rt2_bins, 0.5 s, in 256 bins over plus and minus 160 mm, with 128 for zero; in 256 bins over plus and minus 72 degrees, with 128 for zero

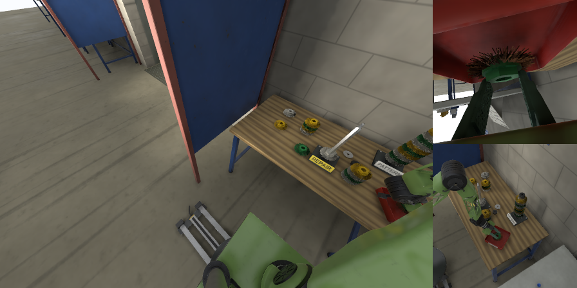R 756 -351 63, 41 -66 -63, 85 53 0, 41. Base. Camera -6 244 801, 44 40 -81, 67 -74 0

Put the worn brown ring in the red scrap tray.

0 129 128 106 128 128 128 123 128 128 128
